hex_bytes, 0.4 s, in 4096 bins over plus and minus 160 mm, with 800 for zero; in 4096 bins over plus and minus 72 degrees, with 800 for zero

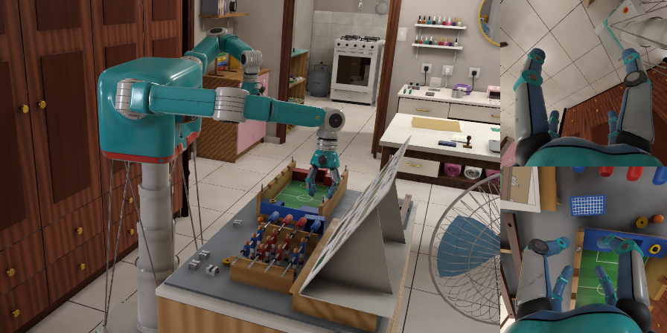R 233 561 1396, -4 99 -16, -50 12 86, 56, tips 0 -34 123, 34 0 123, 0 35 123, -34 0 123. L 14 489 2077, -1 100 0, -19 0 -98, 126, tips 0 73 123, 73 0 123, 0 -73 123, -73 0 123. Base. Camera 675, 1 33 94, 100 -4 0

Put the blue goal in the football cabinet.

A6A63F94082782F8028F6800800800800800800800800800800800800800800800800800800000800800800800800800800800800800800800800800800
